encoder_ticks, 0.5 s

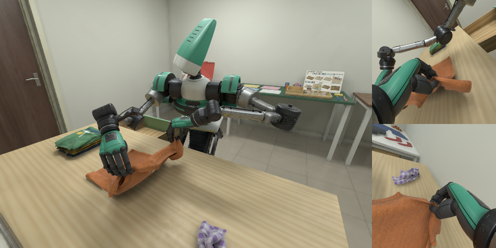R joints 70 12 -29 73 58 -71 -10, 678 -12 938, 5 33 -94, 72 64 26, 0, tips 16 41 123, 20 55 125, 4 52 125, -12 49 122, -28 51 109. L joints 82 60 -67 121 114 -51 -36, 424 34 939, 2 -33 -94, -6 94 -33, 0, tips 17 -44 122, 21 -58 125, 4 -55 124, -13 -52 121, -28 -53 109. Torso joints 174. Base. Camera 1025 338 1286, -85 -36 -38, -39 92 -1
2841,2186,1723,2874,2712,1239,1930,0,16,41,123,20,55,125,4,52,125,-12,49,122,-28,51,109,2987,2725,1284,3425,3344,1469,1641,0,17,-44,122,21,-58,125,4,-55,124,-13,-52,121,-28,-53,109,174,0,0,2048

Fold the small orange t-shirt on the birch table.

2876,2139,1638,2754,2727,1295,1930,0,17,55,117,20,45,121,4,47,123,-12,49,122,-28,51,109,2945,2779,1256,3401,3373,1459,1522,0,17,-56,117,20,-47,121,4,-51,123,-13,-52,121,-28,-53,109,174,0,0,2048
